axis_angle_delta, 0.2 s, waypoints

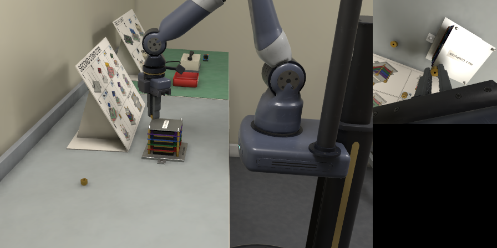R 447 57 110, 0 0 -100, -69 73 0, 15. Base. Camera 263 1322 605, 6 -92 -38, -100 -8 4

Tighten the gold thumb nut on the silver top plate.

position: 0.1 0.0 0.1; rotation: 0.00 0.00 -1.00 28.5; gripper: 0.8
base: 0.0 0.0 0.0
